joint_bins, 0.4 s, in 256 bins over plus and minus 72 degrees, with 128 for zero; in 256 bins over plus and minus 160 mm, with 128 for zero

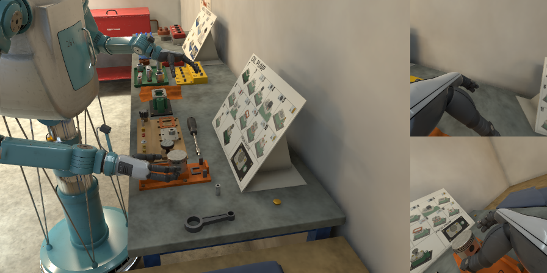R joints -16 39 -10 100 108 12 7, 453 -331 63, 72 62 -31, 66 -75 1, 76, tips 15 2 125, 21 92 125, 4 92 125. L joints -8 40 -12 124 5 -41 102, 460 244 133, 52 -63 -57, -77 -64 0, 96, tips 15 12 123, 21 -106 124, 4 -106 125. Torso joints 410. Base. Camera 590 -1082 588, -3 86 -50, 100 3 -1

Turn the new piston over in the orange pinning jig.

137 126 118 123 136 134 121 200 128 128 128 128 128 128 128 128 128 128 128 128 128 128 128 128 255 128 128 128 128 128 128 128 128 128 128 128 128 128
